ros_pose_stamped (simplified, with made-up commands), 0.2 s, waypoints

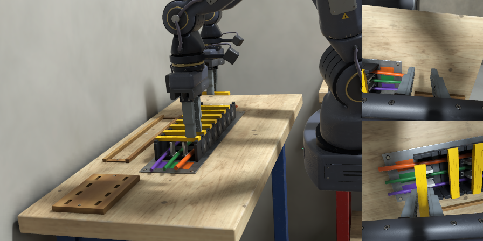R 464 -207 86, 1 9 -100, 10 99 9, 17. L 366 321 121, 0 0 -100, 1 100 0, 29. Base. Camera 42 1360 421, 31 -92 -25, -95 -30 -8
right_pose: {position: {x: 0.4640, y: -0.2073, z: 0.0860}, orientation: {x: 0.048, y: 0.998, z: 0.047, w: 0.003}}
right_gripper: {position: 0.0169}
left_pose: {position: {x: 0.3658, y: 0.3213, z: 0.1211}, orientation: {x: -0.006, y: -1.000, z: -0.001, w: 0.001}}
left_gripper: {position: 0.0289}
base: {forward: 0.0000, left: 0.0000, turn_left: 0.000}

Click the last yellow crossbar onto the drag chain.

right_pose: {position: {x: 0.4511, y: -0.1856, z: 0.0817}, orientation: {x: 0.009, y: 0.999, z: 0.053, w: 0.000}}
right_gripper: {position: 0.0001}
left_pose: {position: {x: 0.3656, y: 0.3214, z: 0.1211}, orientation: {x: -0.006, y: -1.000, z: -0.001, w: 0.002}}
base: {forward: -0.0002, left: 0.0002, turn_left: 0.000}
